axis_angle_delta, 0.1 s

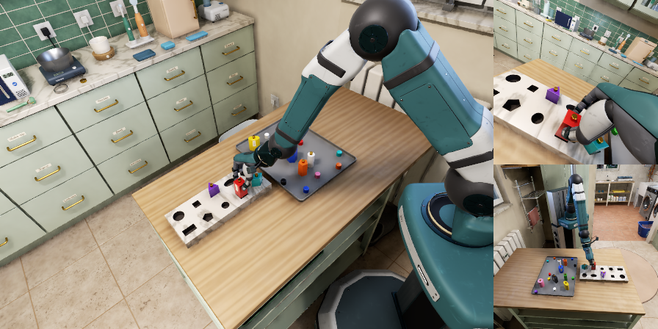R 549 -266 847, 25 20 -95, 63 -78 0, 15, tips 15 24 125, 15 65 126, 7 44 66. Base. Camera 438 335 1550, 9 -69 -72, -100 -4 -9

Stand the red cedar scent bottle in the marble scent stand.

position: 0.0 0.0 -0.9; rotation: -0.50 -0.86 0.10 0.5; gripper: 0.0; thumb: 0.1 0.7 -0.1; index: 0.1 -0.7 -0.1; middle: 0.0 0.0 0.0
base: 0.0 0.0 0.0
